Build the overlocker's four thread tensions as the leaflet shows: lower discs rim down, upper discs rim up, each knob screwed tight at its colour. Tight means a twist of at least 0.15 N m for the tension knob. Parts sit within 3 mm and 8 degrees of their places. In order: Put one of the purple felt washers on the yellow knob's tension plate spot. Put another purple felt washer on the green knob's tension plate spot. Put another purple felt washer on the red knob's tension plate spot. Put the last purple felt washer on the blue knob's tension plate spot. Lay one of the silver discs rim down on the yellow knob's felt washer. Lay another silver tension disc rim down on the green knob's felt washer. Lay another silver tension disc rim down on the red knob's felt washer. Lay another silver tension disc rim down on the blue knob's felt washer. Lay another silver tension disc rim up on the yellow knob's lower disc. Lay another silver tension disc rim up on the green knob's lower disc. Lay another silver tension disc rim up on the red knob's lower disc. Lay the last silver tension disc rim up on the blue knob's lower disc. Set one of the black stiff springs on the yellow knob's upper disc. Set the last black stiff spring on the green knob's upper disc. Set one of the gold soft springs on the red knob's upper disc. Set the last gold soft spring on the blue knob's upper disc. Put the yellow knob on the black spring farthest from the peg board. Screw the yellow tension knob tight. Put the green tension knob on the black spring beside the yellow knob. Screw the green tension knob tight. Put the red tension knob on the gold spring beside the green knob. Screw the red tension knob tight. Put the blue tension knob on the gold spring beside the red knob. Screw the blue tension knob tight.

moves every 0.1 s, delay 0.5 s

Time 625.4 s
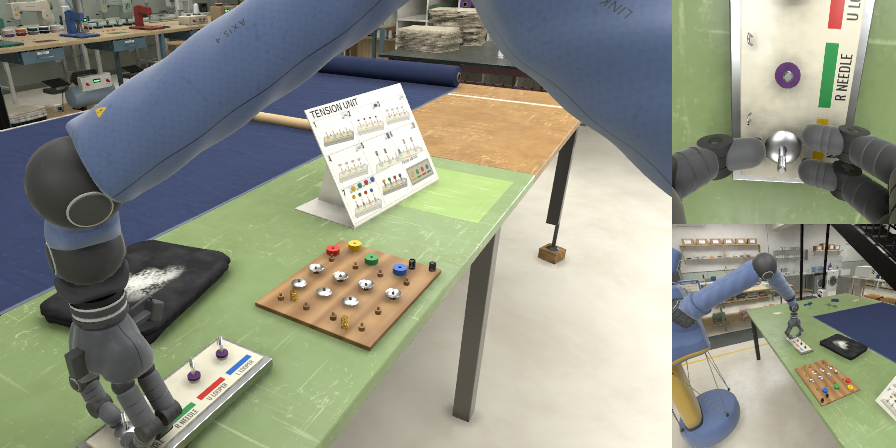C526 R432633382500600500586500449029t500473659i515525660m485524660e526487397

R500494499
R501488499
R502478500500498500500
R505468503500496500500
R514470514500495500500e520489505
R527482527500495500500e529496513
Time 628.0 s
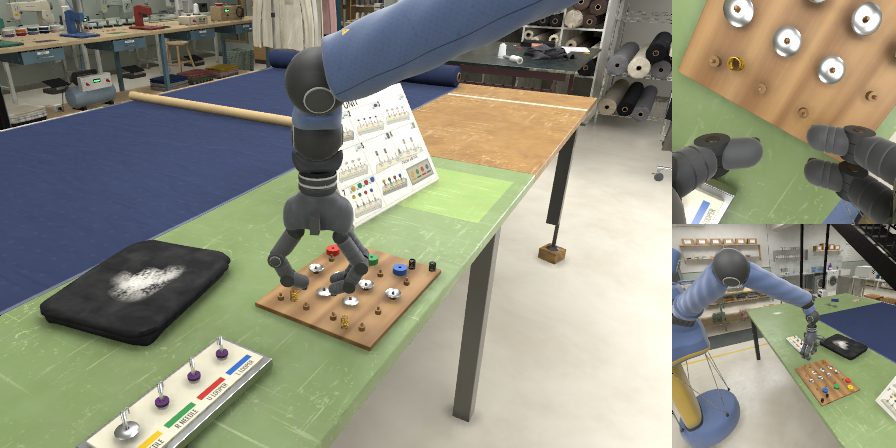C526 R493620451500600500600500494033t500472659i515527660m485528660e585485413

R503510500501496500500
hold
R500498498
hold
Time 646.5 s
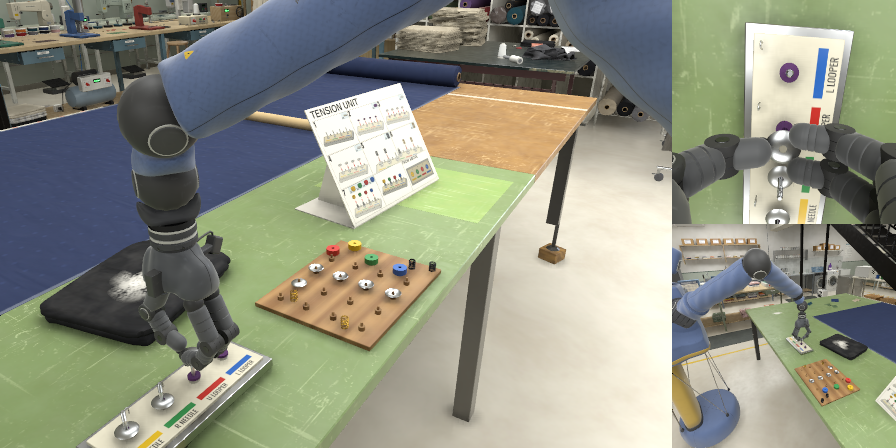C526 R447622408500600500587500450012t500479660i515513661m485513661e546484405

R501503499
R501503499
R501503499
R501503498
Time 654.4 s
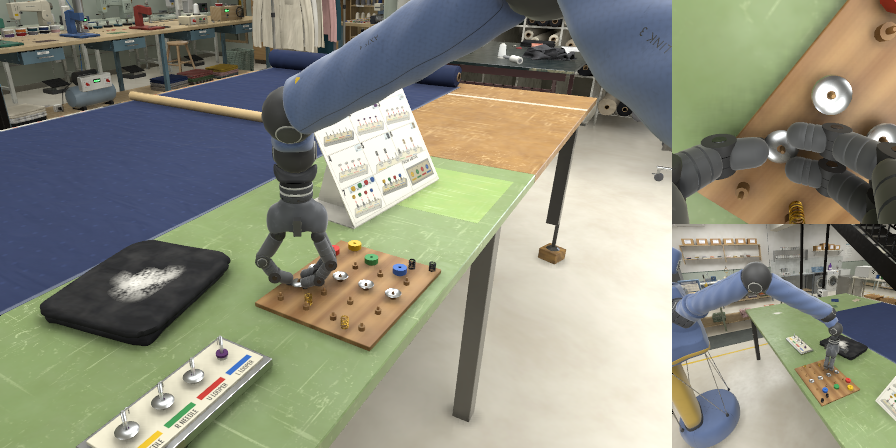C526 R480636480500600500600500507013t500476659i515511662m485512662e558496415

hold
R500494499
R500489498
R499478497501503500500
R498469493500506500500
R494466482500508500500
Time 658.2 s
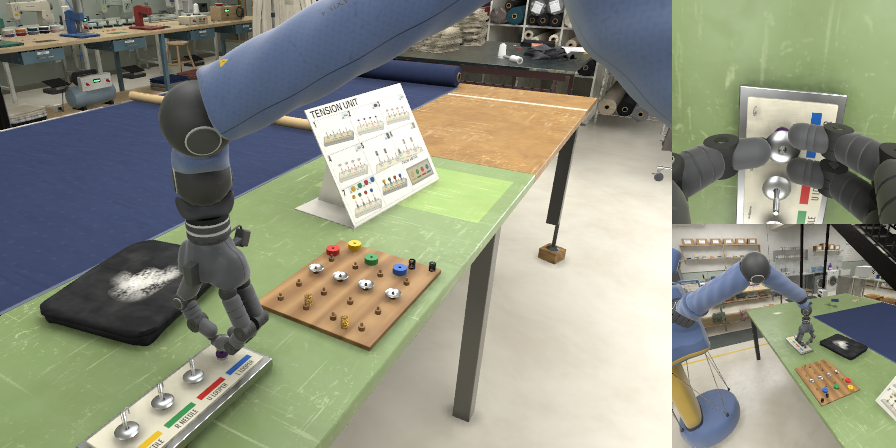C526 R455626421500600500588500452012t500478659i515512661m485513661e553487409

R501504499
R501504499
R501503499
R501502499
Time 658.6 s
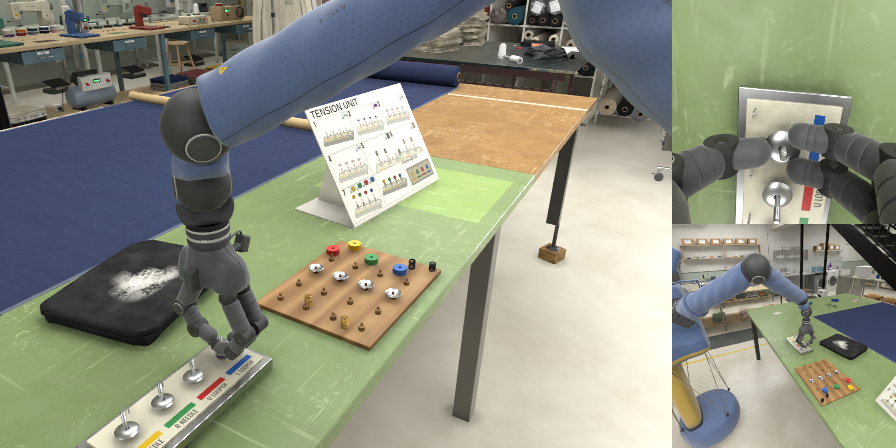C526 R455629421500600500588500452012t500478659i515512661m485513661e552488409

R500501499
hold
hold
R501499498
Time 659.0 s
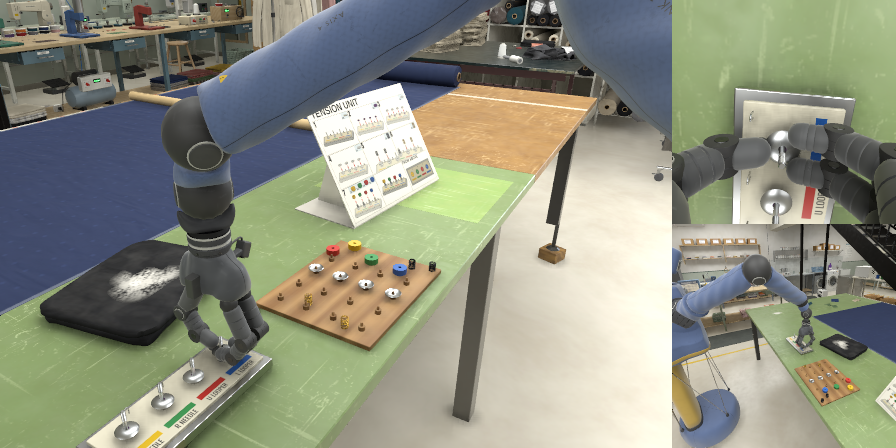C526 R455631421500600500588500452012t500478659i515512661m485513661e551489410

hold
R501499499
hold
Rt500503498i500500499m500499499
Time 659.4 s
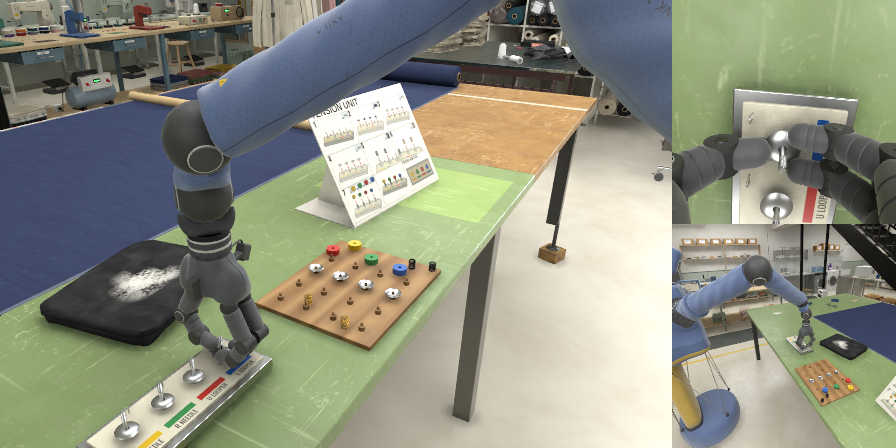C526 R455632421500600500588500452012t500478659i515512661m485513661e551490410

Rt500498498i500507499m500507499
Rt500494500i500513499m500513499
Rt500492501i500514500m500514500
Rt500492502i500511500
Rt500497500i500505500
Ri500502500
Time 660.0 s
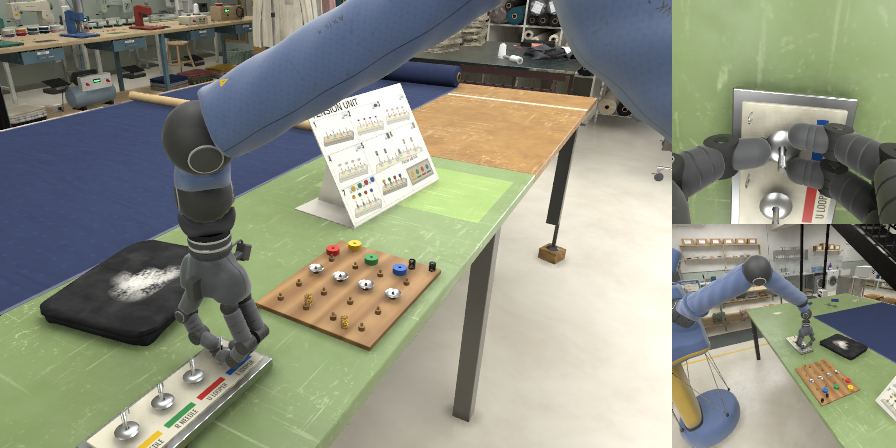C526 R455632421500600500588500452012t500478659i515512661m485513661e551490410

Rt500501499
hold
Rt500501500m500499500
R500493499
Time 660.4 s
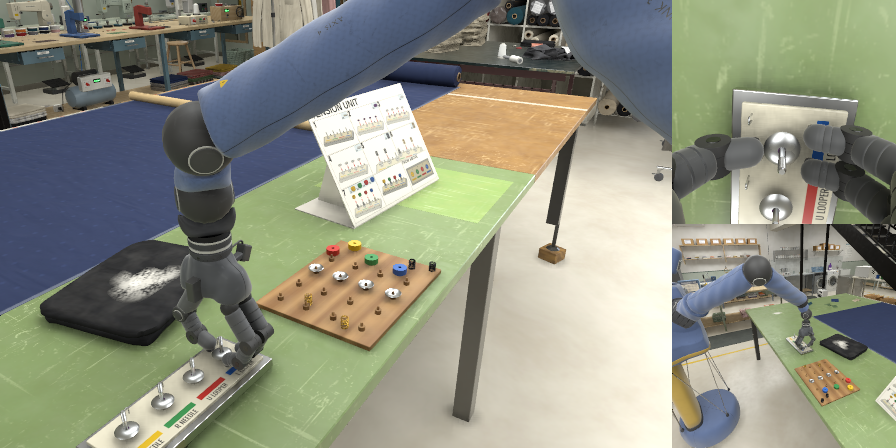C526 R455632421500600500588500452032t500471660i515526660m485526660e551490410

R501487499
R502477499500499500500
R505468501500497500500
R517471510500496500500e521492502
R533482520500495500500e532500508
R543493527500495500500
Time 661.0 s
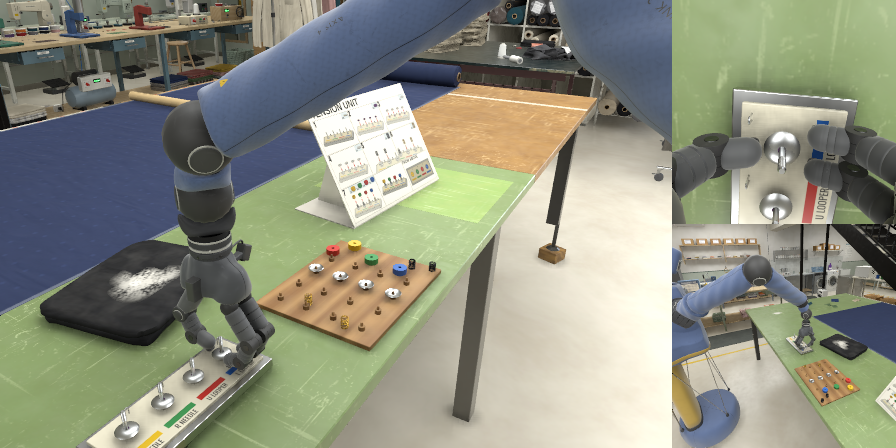C526 R455632421500600500588500452034t500471659i515527660m485527660e551490410

R544497529500495500500
R544498529500494499500
R544498528500494499500
R544498528500494499500
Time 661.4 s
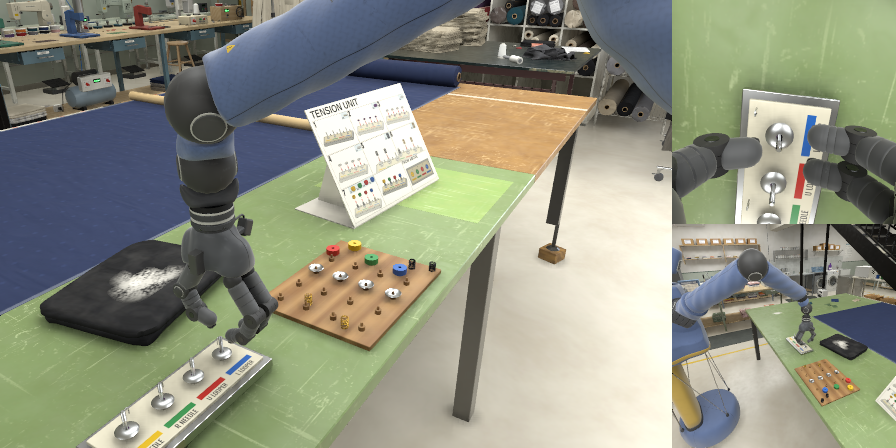C526 R458621423500600501589501455033t500471659i515527660m485527660e558484409

R544498528501494499500
R543498528501494499500e532510505
R544498528500494499500e533512505
R543500528500494500500e529510503
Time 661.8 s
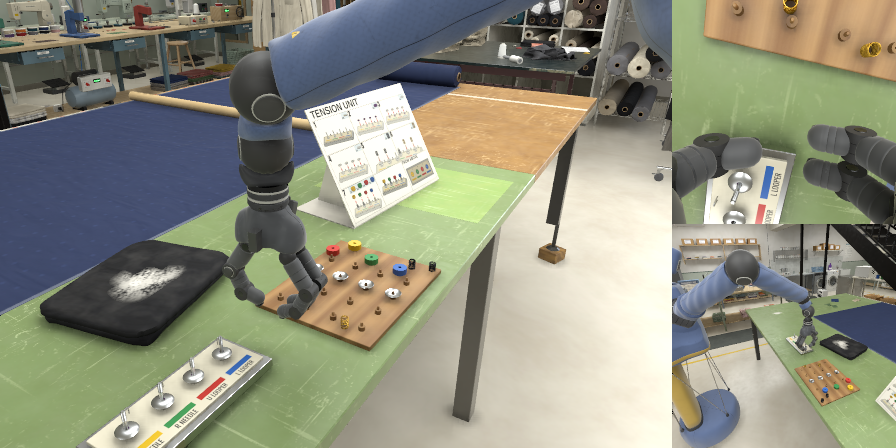C526 R476620436499600500593501463033t500471659i515527660m485527660e575486413

R544501528501494499500e527509502
R544505527501494499500e524510502
R541510527501495499500
R534517522501495499500
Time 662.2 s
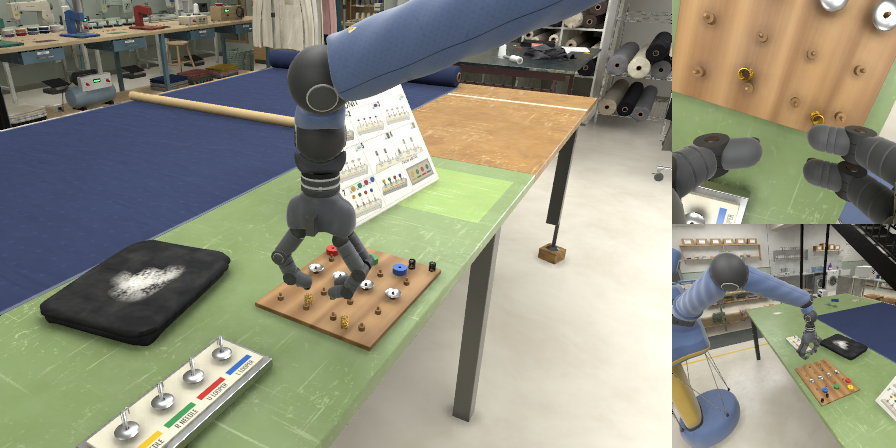C526 R495619449499600500596501471033t500471659i515527660m485527660e592488415

R525522516501495499500
R515521508500495500500
R507517502500496500500
R503509499501497500500
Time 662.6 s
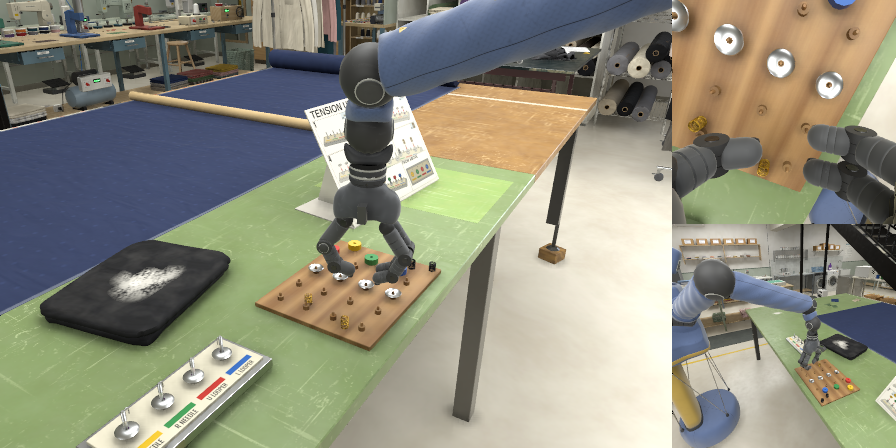C526 R513621461499600500598501480033t500471659i515527660m485527660e606492416

R501502499
hold
hold
R501502498
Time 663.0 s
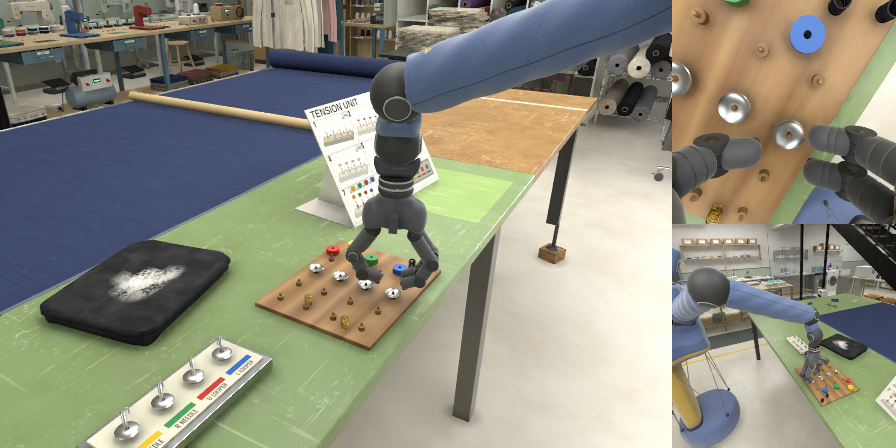C526 R524630469500600499599500488033t500471659i515527660m485527660e611497417

R501505497
R501506497
R500503498
R500501499
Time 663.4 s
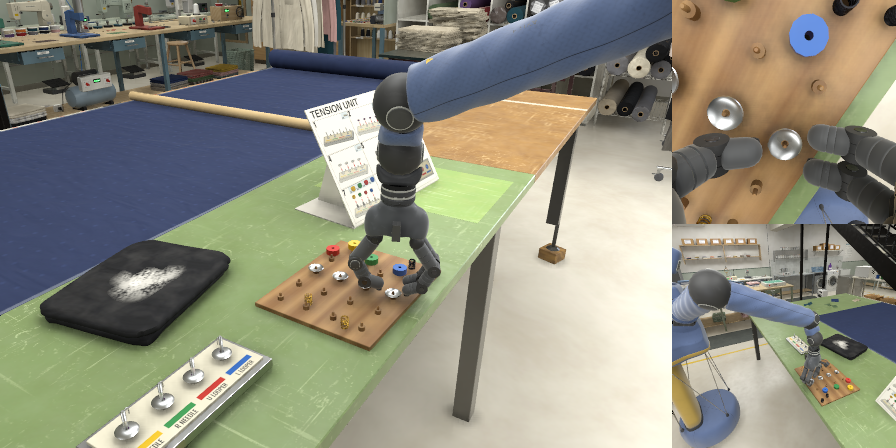C526 R525633470500600500600500490033t500471659i515527660m485527660e611498418

hold
hold
Rt500504500i500496500m500496500
R501498498t500505500i500495500m500495500
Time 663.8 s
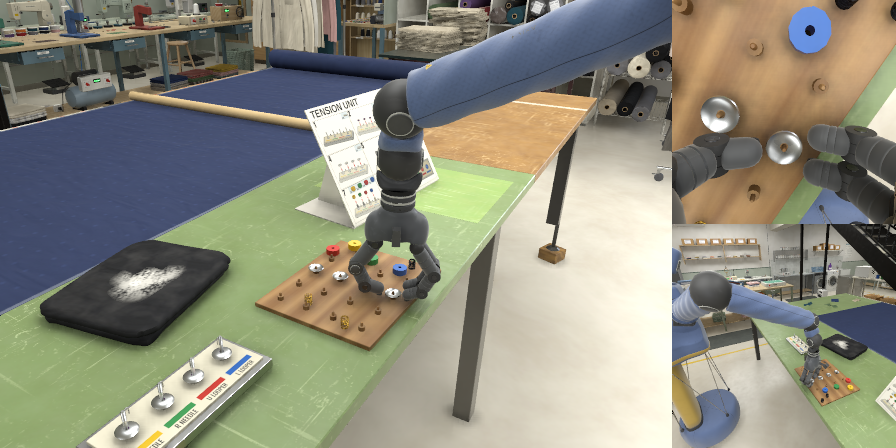C526 R525636469500600500600500490033t500471659i515527660m485527660e611499418

Rm500495500
Rt500503500i500495500m500495500
Rt500503500i500495500m500495500
Rm500495500
Rt500498500i500499501m500495500
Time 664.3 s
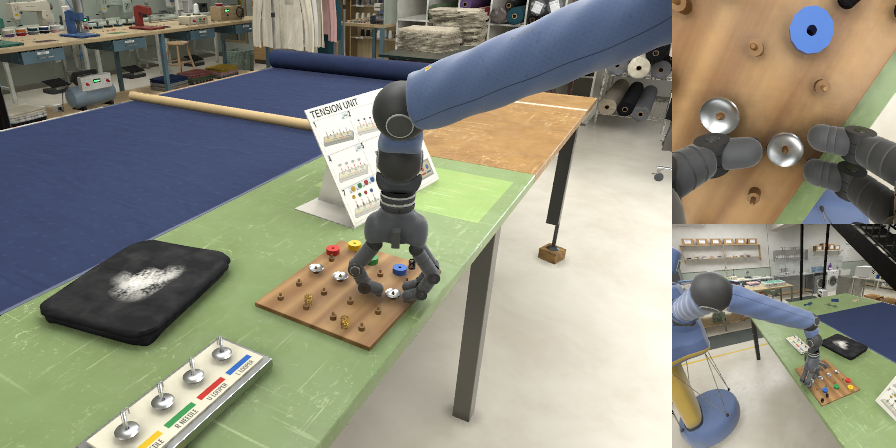C526 R525636469500600500600500490032t500472659i515527660m485526660e611500419

Rt500500499i500499500m500499499
Rt500502498i500499499m500499499
Rm500501499
Rt500503499i500498499m500499499
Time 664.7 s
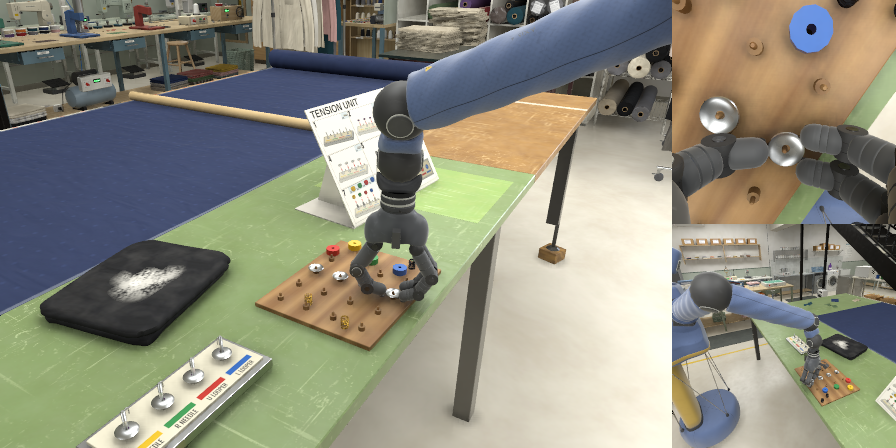C526 R525636469500600500600500490022t500477659i515521660m485520660e611500419

Ri500499500
Rm500498500
Ri500499500
hold
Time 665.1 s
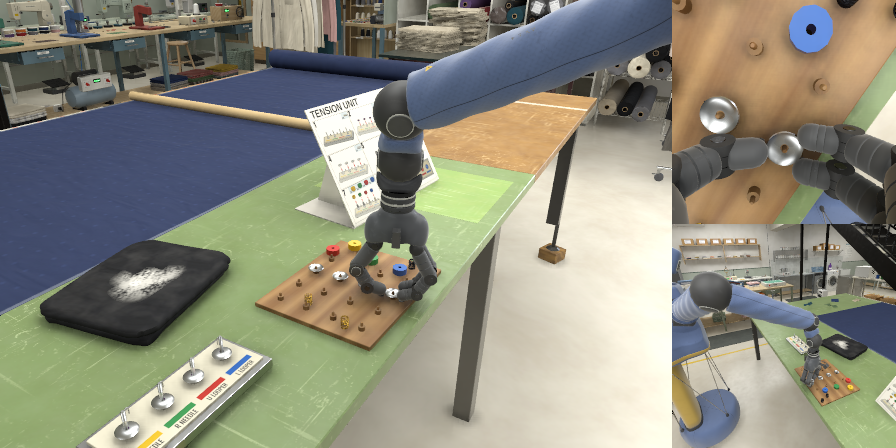C526 R525636469500600500600500490020t500476658i515519660m485518660e611500419

Ri500498500m500498500
Rt500502500
hold
Rt500503499m500497499
R500498499t500503499i500498499
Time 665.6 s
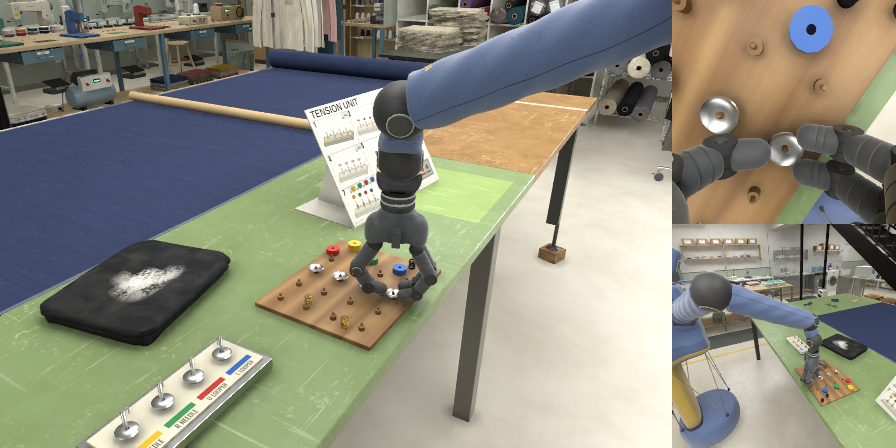C526 R525636469500600500600500490018t500478658i515519659m485518660e611500419

R500494499
R500489498
R499477496500502500500
R495468493500503500500
R485466484500504500500
R473471474500504499500
R465482467500504499500
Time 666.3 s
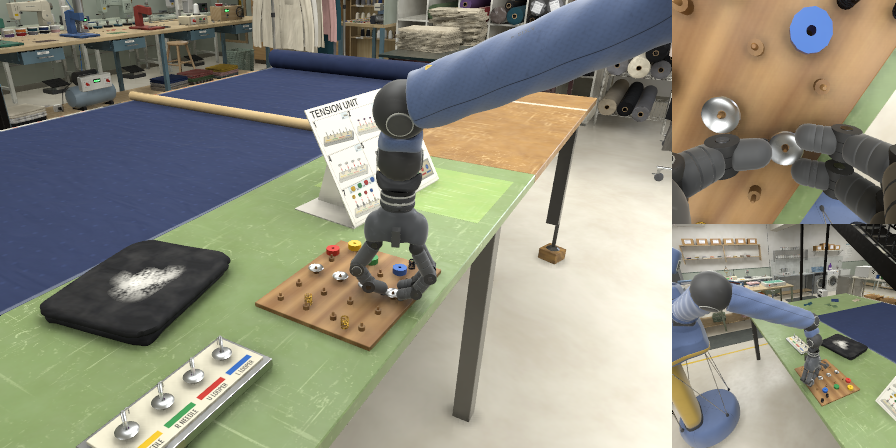C526 R525635469500600500600500490016t500479658i515518659m485517660e611499418

R461493464500504500500
R462498463499504500500
R461498462499504500500
R461498462500505501500
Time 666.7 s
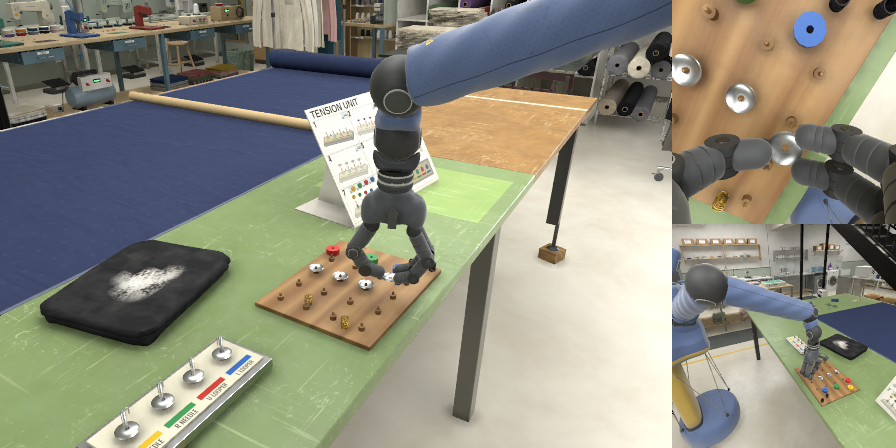C526 R522624466499600500599501486016t500479658i515518659m485517660e611494416

R461498462500505501500
R461497462499505501500
R461498462499505501500
R461498463500505501500
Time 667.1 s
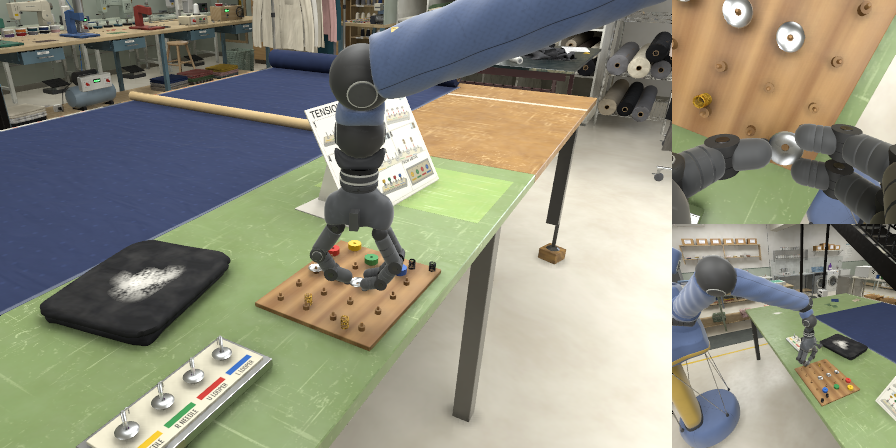C526 R506620452501600500598500480016t500479658i515517659m485517660e600489415

R460498463500505501500e463500496
R460498462499505501500e464501496
R461498462499505501500e462500494
R461497463500505501500e461498492
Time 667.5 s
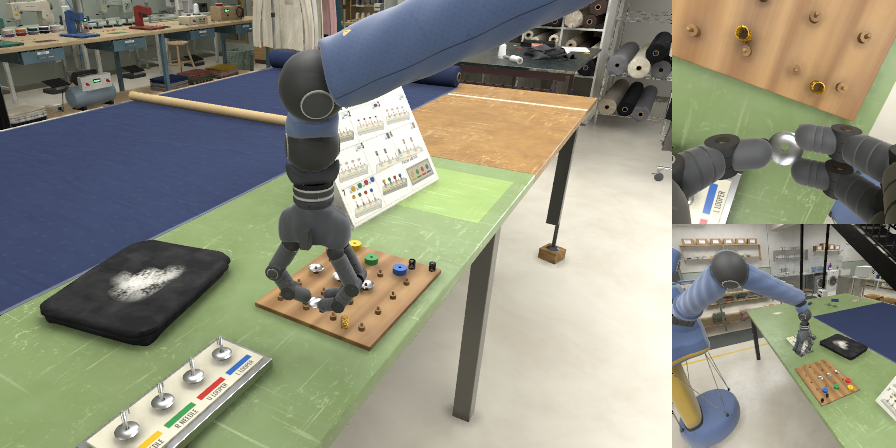C526 R489620436501600500596500473016t500479658i515517659m485517660e586485414

R461498463500504501500e460499490
R462498463500504501500e461500489
R461498463500505501500e460502488
R461499463499505501500e460503487
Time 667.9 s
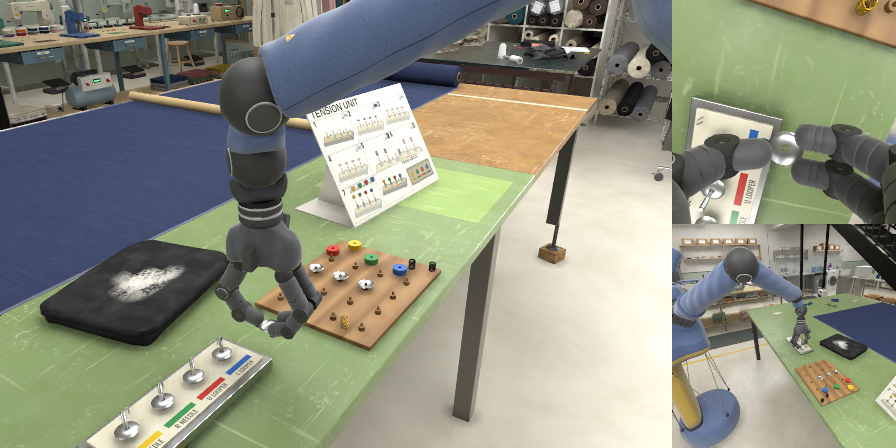C526 R472620420501600500594500466016t500479658i515517659m485517660e570483411

R462499464499504501500e460504486
R466500467500503501500i500498500m500497499e465505488
R471501472500504501500t500502500i500499500
R480503480500504501500
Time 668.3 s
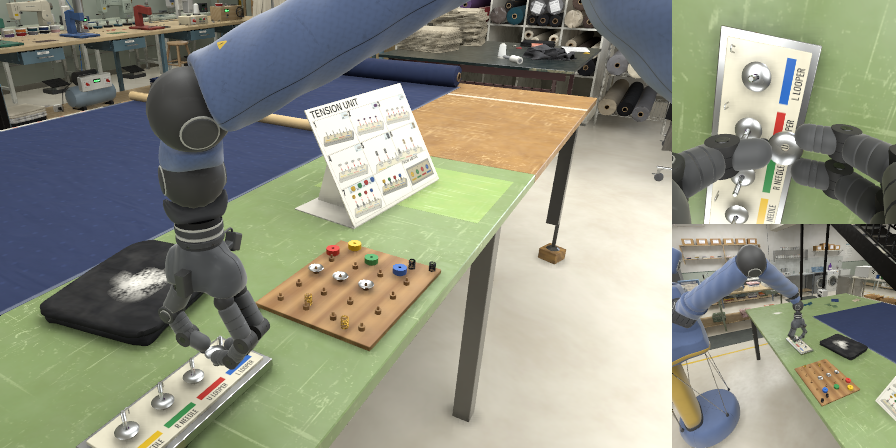C526 R455620404500600501591500460016t500479658i515517659m485517660e552481406

R487504486500503500500t500501500
R495502493
R498500497499501501500
hold
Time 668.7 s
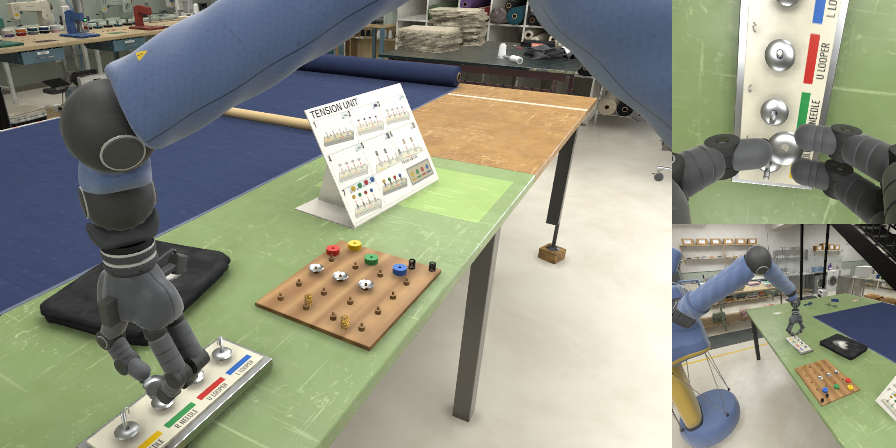C526 R439620389500600500589500454016t500479658i515517659m485517660e536481399

R501498499
hold
hold
R501499498
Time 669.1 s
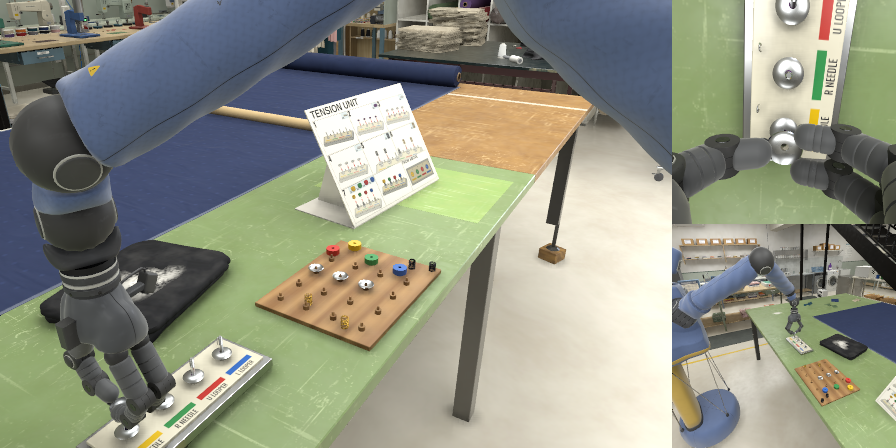C526 R432622382501600500587500450015t500479659i515517660m485516660e528482396

R501501498
R501502499
R500502499
R500502499
R501503499
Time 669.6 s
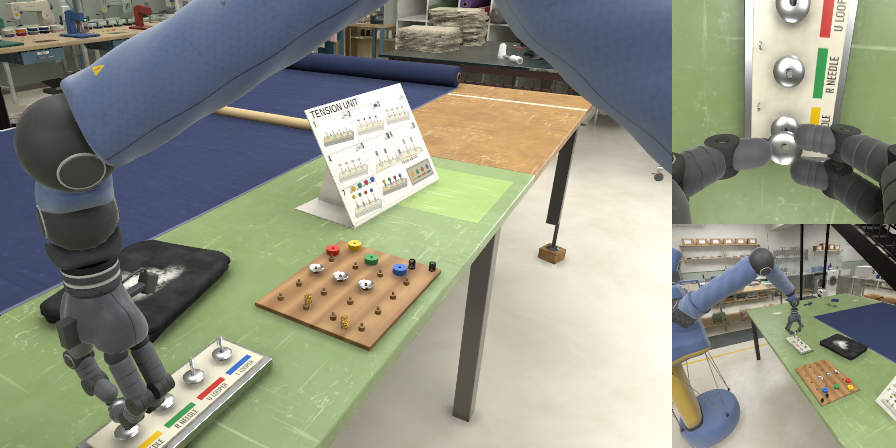C526 R432622382500600500586500450015t500479659i515517660m485516660e529482396

R501504499
R501504498
R500503498
R500503498
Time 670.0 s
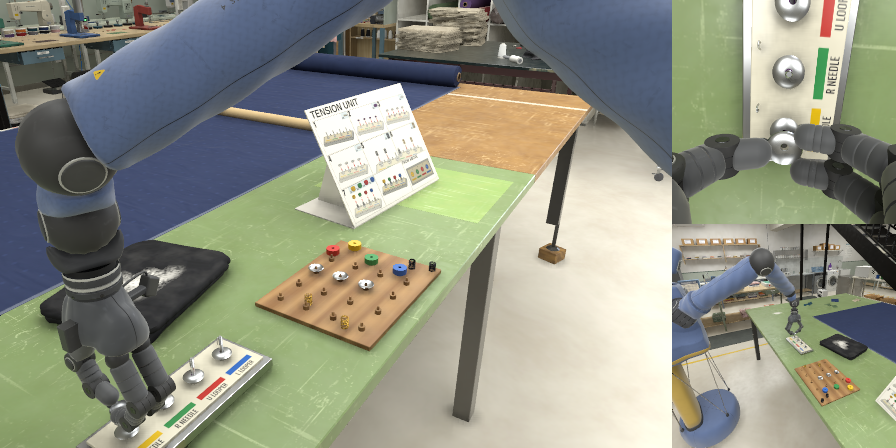C526 R432624382500600499586500450015t500479659i515517660m485516660e529483397

R501504499
R501504499
R501503499
R501503499
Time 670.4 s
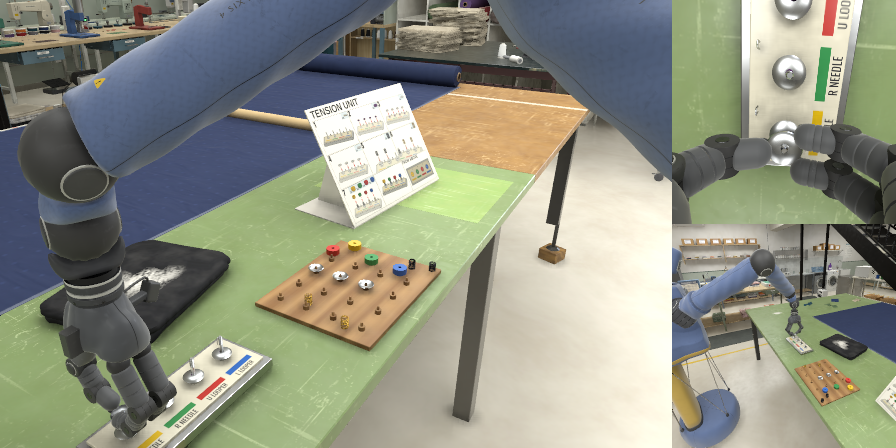C526 R432626382500600500586500449015t500479659i515517660m485516660e528484397

R501503499
R500503499
R500503499
R501503499
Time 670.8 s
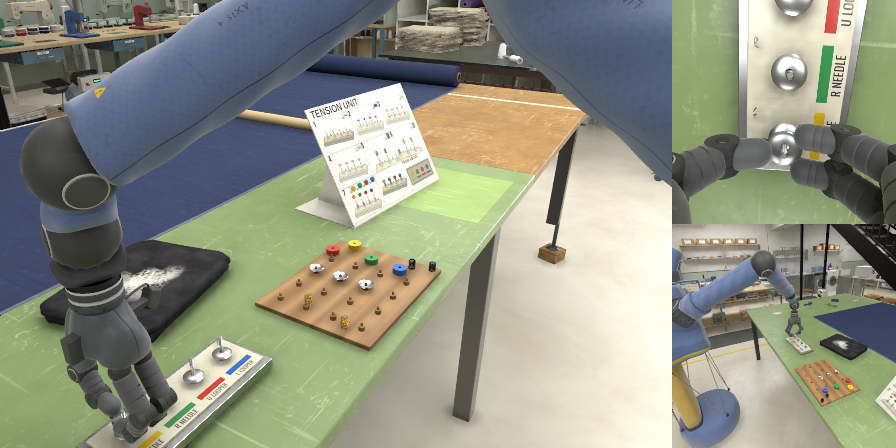C526 R432628382500600499586500450015t500479659i515517660m485516660e527485397

hold
R501500498
hold
hold
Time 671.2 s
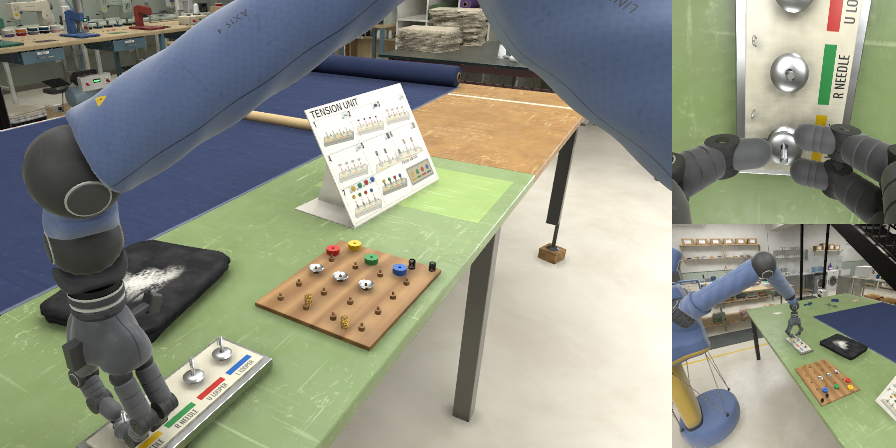C526 R432630382500600499586500450015t500479659i515517660m485516660e527486397

Rt500502499i500500501
Rm500498499
Rt500501500i500499500m500499500
Rt500499501i500501500m500501500
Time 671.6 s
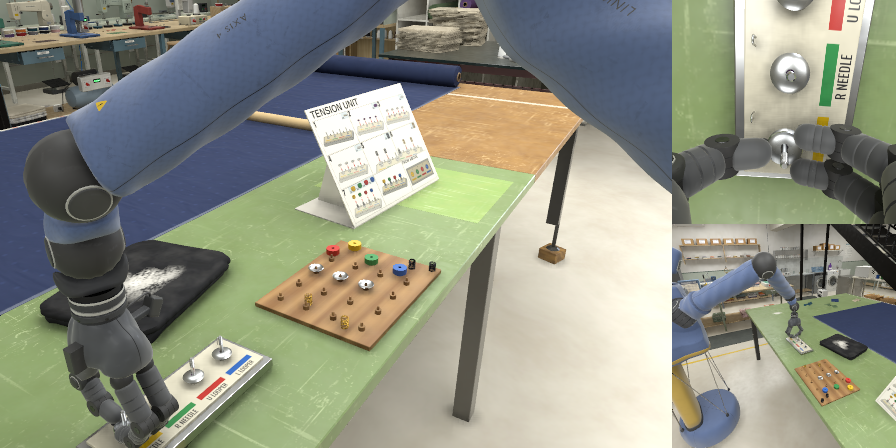C526 R432631382500600500586500449015t500479659i515517659m485516660e526487397

Rt500497501i500503500m500503500
Rt500495500i500504500m500504500
Rt500493501i500507500m500508500
Rt500491501i500508500m500509500
